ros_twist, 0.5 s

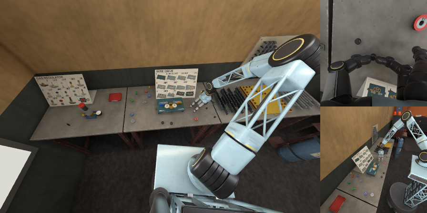R 651 -159 899, 1 0 -100, -48 88 0, 10, tips 0 -19 159, 30 109 168, 0 14 160, -30 108 169. Base. Camera 12 208 1771, 56 4 -83, 7 -100 0

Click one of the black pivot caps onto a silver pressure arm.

twist: {linear: {x: -0.013, y: 0.218, z: 0.132}, angular: {x: 0.01, y: 0.00, z: -0.17}}
gripper: {position: 0.000}
thumb: {thumb_x: 0.000, thumb_y: 0.000, thumb_z: 0.000}
index: {index_x: 0.000, index_y: -0.018, index_z: 0.010}
middle: {middle_x: 0.000, middle_y: 0.001, middle_z: 0.002}
ring: {ring_x: 0.000, ring_y: -0.018, ring_z: 0.009}
cmd_vel: {linear: {x: 0.000, y: 0.000}, angular: {z: 0.000}}
